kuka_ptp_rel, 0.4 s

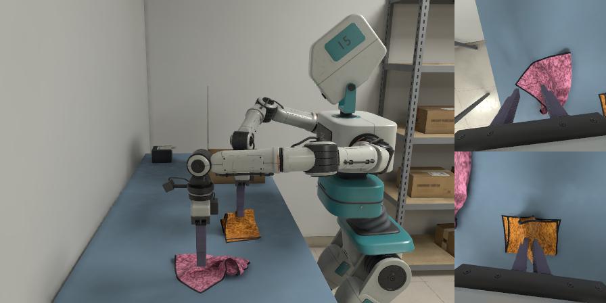R joints 107 -8 -110 71 -66 75 71, 449 94 68, 0 0 -100, 3 -100 0, 11. L joints 105 46 -112 57 -75 86 9, 571 429 83, 0 0 -100, 2 -100 0, 55. Torso joints 304. Base. Camera 527 1413 611, -2 -97 -24, -100 2 0

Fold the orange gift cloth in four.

R: PTP_REL {A1 1.47, A2 0.25, A3 1.26, A4 -0.38, A5 0.96, A6 1.76, A7 -0.40}
R: GRIP(7.0)
